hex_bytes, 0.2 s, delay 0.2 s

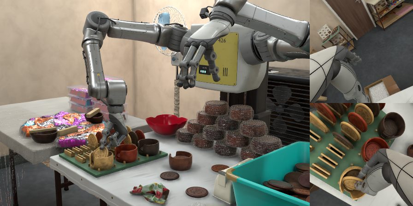R -195 476 1386, -48 77 -42, 58 64 50, 0, tips 17 39 134, 19 60 136, 7 48 68, -11 46 60. L 109 135 908, 0 100 0, 70 0 71, 104, tips 9 10 133, 25 -112 135, 6 -113 135, -11 -113 131. Base. Camera 560, 0 21 98, 100 0 0

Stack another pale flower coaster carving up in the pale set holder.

7FE80380F800800800F587F77D38017FA8437FD80080080E800800800800800800800800800000800800800800800800800800800800800800800800800
